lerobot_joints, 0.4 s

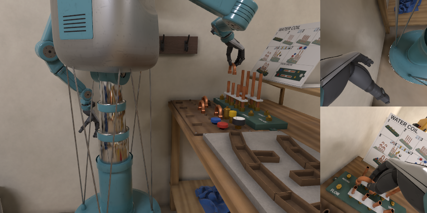R joints 29 60 -38 109 24 -77 96, 491 -396 1007, 21 16 -97, 62 -79 1, 11, tips 15 35 124, 21 61 125, 4 61 125. L joints -26 15 -15 74 5 -37 17, 71 255 622, -52 0 -85, -85 0 52, 96, tips 15 12 123, 21 -106 124, 4 -106 125. Torso joints 438. Base. Camera -720 -690 1078, 83 50 -25, 52 -85 0
{"right_j1.pos": 28.9, "right_j2.pos": 59.5, "right_j3.pos": -38.0, "right_j4.pos": 108.7, "right_j5.pos": 24.4, "right_j6.pos": -77.2, "right_j7.pos": 95.7, "right_grip.pos": 11, "right_thumb_x.pos": 15.0, "right_thumb_y.pos": 35.5, "right_thumb_z.pos": 123.7, "right_index_x.pos": 20.9, "right_index_y.pos": 60.9, "right_index_z.pos": 124.6, "right_middle_x.pos": 4.0, "right_middle_y.pos": 61.1, "right_middle_z.pos": 124.9, "left_j1.pos": -26.0, "left_j2.pos": 14.6, "left_j3.pos": -15.2, "left_j4.pos": 73.9, "left_j5.pos": 5.0, "left_j6.pos": -37.2, "left_j7.pos": 16.7, "left_grip.pos": 100, "left_thumb_x.pos": 15.1, "left_thumb_y.pos": 12.0, "left_thumb_z.pos": 123.1, "left_index_x.pos": 21.2, "left_index_y.pos": -105.7, "left_index_z.pos": 124.2, "left_middle_x.pos": 4.1, "left_middle_y.pos": -106.2, "left_middle_z.pos": 125.3, "t1.pos": 437.9, "forward.pos": 0.0, "left.pos": 0.0, "turn_left.pos": 0.0}

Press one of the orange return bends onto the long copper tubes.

{"right_j1.pos": 36.8, "right_j2.pos": 59.9, "right_j3.pos": -37.6, "right_j4.pos": 95.9, "right_j5.pos": 30.9, "right_j6.pos": -71.3, "right_j7.pos": 85.0, "right_grip.pos": 0, "right_thumb_x.pos": 15.5, "right_thumb_y.pos": 45.2, "right_thumb_z.pos": 120.8, "right_index_x.pos": 20.2, "right_index_y.pos": 55.6, "right_index_z.pos": 123.0, "right_middle_x.pos": 4.3, "right_middle_y.pos": 57.9, "right_middle_z.pos": 123.4, "left_j1.pos": -26.0, "left_j2.pos": 14.6, "left_j3.pos": -15.2, "left_j4.pos": 73.9, "left_j5.pos": 5.0, "left_j6.pos": -37.2, "left_j7.pos": 16.7, "left_grip.pos": 100, "left_thumb_x.pos": 15.1, "left_thumb_y.pos": 12.0, "left_thumb_z.pos": 123.1, "left_index_x.pos": 21.2, "left_index_y.pos": -105.7, "left_index_z.pos": 124.2, "left_middle_x.pos": 4.1, "left_middle_y.pos": -106.2, "left_middle_z.pos": 125.3, "t1.pos": 438.0, "forward.pos": -0.2, "left.pos": 0.0, "turn_left.pos": 0.0}
